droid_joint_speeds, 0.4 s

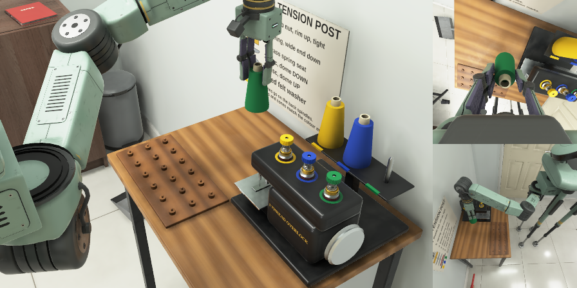R joints -63 110 78 75 73 106 148, 748 219 246, 0 0 -100, 27 -96 0, 40. Torso joints 579. Base. Camera 220 -506 715, 40 70 -59, 85 -52 -3

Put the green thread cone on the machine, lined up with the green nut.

[0.40, 0.16, -0.04, -0.18, -0.11, 0.13, -0.15, 0.73, 0.000, 0.000, 0.000, 0.000]
